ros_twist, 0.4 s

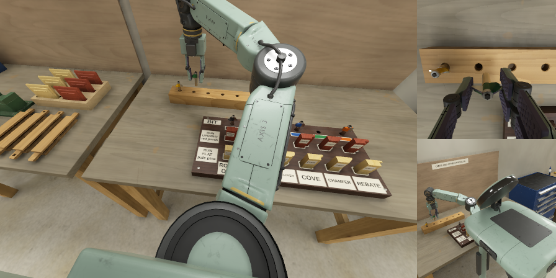R 821 154 131, 1 0 -100, 0 -100 0, 36. Base. Head 9 52. Camera 231 12 472, 61 9 -78, 15 -99 0

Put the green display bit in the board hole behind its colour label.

twist: {linear: {x: -0.077, y: -0.262, z: 0.014}, angular: {x: -0.02, y: 0.00, z: 0.00}}
gripper: {position: 0.000}
cmd_vel: {linear: {x: 0.000, y: 0.000}, angular: {z: 0.000}}
head: {pan: 0.00, tilt: 0.00}
